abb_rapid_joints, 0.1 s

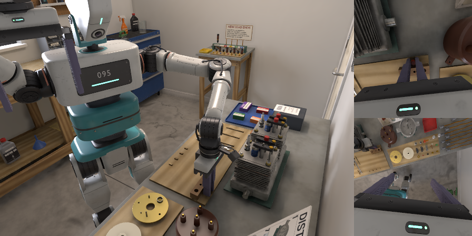R joints 151 28 -122 75 -41 107 -140, 420 -200 461, 0 0 -100, 0 -100 0, 128. L joints 87 33 -103 84 -91 75 -105, 519 181 22, 0 0 -100, 40 -91 0, 17. Torso joints 390. Base. Camera 953 -205 652, -73 46 -50, 55 83 -5
T_ROB_R: MoveAbsJ [151.4,27.9,-121.5,75.4,-40.6,106.9,-140.2], vmax, fine, tool0;
T_ROB_R: g_MoveTo 128.0;
T_ROB_L: MoveAbsJ [86.9,33.1,-102.5,83.7,-91.1,75.4,-105.1], vmax, fine, tool0;
T_ROB_L: g_MoveTo 16.7;
Set_torso [390.3];
Set_base [0.0,0.0,0.0];

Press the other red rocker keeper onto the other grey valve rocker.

T_ROB_L: g_MoveTo 0.0;
